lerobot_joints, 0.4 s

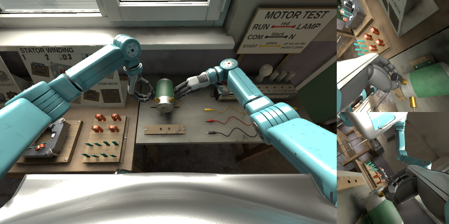R joints 48 12 -30 45 104 -91 -112, 485 -51 927, -1 64 -76, -38 70 60, 19, tips 15 30 124, 23 65 125, 6 64 125. L joints 61 19 -61 77 69 -102 157, 482 84 928, 1 -64 -77, 38 -71 59, 19, tips 15 -30 124, 24 -64 125, 6 -64 125. Torso joints 378. Base. Head 0 60. Camera 112 0 1417, 50 0 -87, 0 -100 0
{"right_j1.pos": 47.9, "right_j2.pos": 11.8, "right_j3.pos": -29.9, "right_j4.pos": 45.2, "right_j5.pos": 103.7, "right_j6.pos": -90.5, "right_j7.pos": -112.3, "right_grip.pos": 20, "right_thumb_x.pos": 15.3, "right_thumb_y.pos": 30.4, "right_thumb_z.pos": 123.9, "right_index_x.pos": 23.4, "right_index_y.pos": 64.8, "right_index_z.pos": 125.0, "right_middle_x.pos": 6.0, "right_middle_y.pos": 64.2, "right_middle_z.pos": 124.8, "left_j1.pos": 60.9, "left_j2.pos": 19.5, "left_j3.pos": -61.1, "left_j4.pos": 76.6, "left_j5.pos": 68.6, "left_j6.pos": -101.6, "left_j7.pos": 157.0, "left_grip.pos": 20, "left_thumb_x.pos": 15.1, "left_thumb_y.pos": -30.3, "left_thumb_z.pos": 123.8, "left_index_x.pos": 23.7, "left_index_y.pos": -64.4, "left_index_z.pos": 125.0, "left_middle_x.pos": 6.2, "left_middle_y.pos": -64.4, "left_middle_z.pos": 124.9, "t1.pos": 377.7, "forward.pos": 0.0, "left.pos": 0.0, "turn_left.pos": 0.0, "pan.pos": -0.1, "tilt.pos": 60.0}

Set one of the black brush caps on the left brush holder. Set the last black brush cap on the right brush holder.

{"right_j1.pos": 48.5, "right_j2.pos": 9.9, "right_j3.pos": -30.3, "right_j4.pos": 41.4, "right_j5.pos": 102.9, "right_j6.pos": -89.9, "right_j7.pos": -114.8, "right_grip.pos": 4, "right_thumb_x.pos": 17.3, "right_thumb_y.pos": 52.5, "right_thumb_z.pos": 115.9, "right_index_x.pos": 21.6, "right_index_y.pos": 52.7, "right_index_z.pos": 121.0, "right_middle_x.pos": 5.8, "right_middle_y.pos": 54.1, "right_middle_z.pos": 120.8, "left_j1.pos": 60.4, "left_j2.pos": 17.8, "left_j3.pos": -61.8, "left_j4.pos": 74.7, "left_j5.pos": 67.6, "left_j6.pos": -100.2, "left_j7.pos": 156.7, "left_grip.pos": 4, "left_thumb_x.pos": 17.6, "left_thumb_y.pos": -53.2, "left_thumb_z.pos": 115.8, "left_index_x.pos": 21.9, "left_index_y.pos": -53.5, "left_index_z.pos": 121.3, "left_middle_x.pos": 6.3, "left_middle_y.pos": -53.4, "left_middle_z.pos": 119.9, "t1.pos": 377.7, "forward.pos": 0.0, "left.pos": 0.0, "turn_left.pos": 0.0, "pan.pos": 0.0, "tilt.pos": 59.9}
